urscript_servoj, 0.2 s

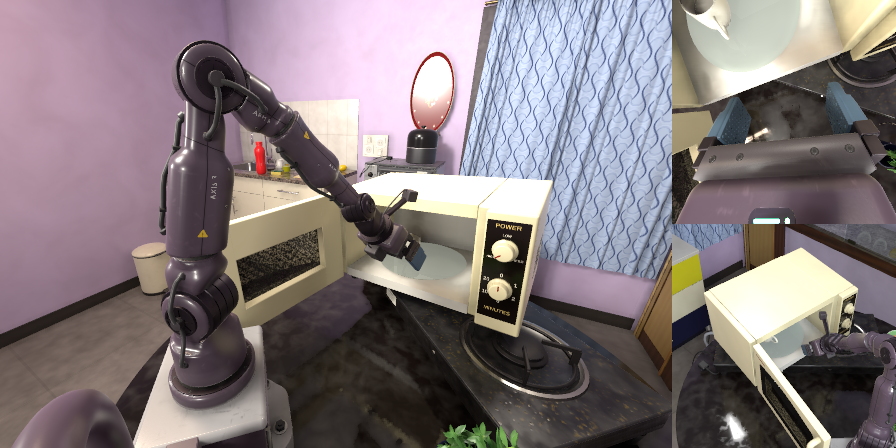R joints 29 6 46 131 -34 0 23, 388 118 287, 65 25 -72, 41 -91 6, 94. Camera 96 -390 567, 26 90 -35, 96 -27 0
servoj([0.5020, 0.1055, 0.7970, 2.2904, -0.5861, 0.0085, 0.4021])
rq_move(0)

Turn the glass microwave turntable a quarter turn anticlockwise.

halt
